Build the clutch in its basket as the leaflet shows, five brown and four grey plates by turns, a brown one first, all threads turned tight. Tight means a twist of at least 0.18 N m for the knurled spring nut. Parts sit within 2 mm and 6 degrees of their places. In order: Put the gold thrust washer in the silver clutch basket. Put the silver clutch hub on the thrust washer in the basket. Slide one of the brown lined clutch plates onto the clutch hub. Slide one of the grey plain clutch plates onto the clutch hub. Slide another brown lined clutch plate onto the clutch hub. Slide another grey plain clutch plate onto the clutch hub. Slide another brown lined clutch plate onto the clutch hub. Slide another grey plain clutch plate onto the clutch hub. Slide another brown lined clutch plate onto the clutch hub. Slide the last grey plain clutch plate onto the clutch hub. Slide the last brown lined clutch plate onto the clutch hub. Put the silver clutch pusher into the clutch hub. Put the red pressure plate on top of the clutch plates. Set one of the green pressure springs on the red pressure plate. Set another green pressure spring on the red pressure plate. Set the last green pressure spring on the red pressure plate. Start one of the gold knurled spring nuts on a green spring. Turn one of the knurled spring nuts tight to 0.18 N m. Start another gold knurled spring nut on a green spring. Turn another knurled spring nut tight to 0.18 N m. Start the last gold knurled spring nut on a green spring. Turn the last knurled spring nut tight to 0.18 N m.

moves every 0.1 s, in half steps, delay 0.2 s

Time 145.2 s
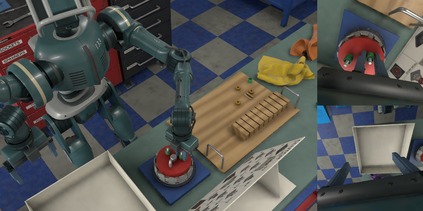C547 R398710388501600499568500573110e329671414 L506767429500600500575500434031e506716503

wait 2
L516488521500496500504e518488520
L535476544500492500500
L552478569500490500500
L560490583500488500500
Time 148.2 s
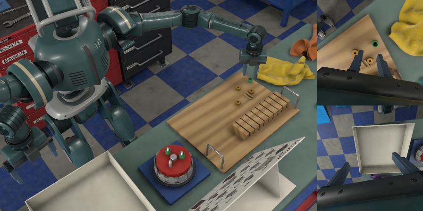C547 R398710388501600499568500573110e329671415 L588774542499600501600501492036e522717574

L500500500
hold
hold
L501522498
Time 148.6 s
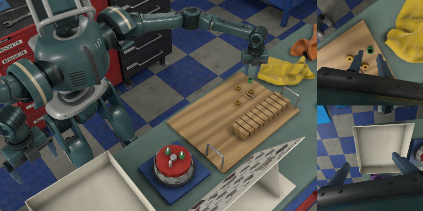C547 R398710388501600499568500573110e329671415 L590776544500600501600500493036e522717574

L502542499
L500552500
L500546500
L500528500
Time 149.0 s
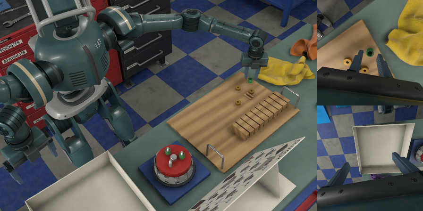C547 R398710388501600499568500573110e329671414 L590783544500600501600500493036e522720572

hold
hold
L500500500500500500479
hold
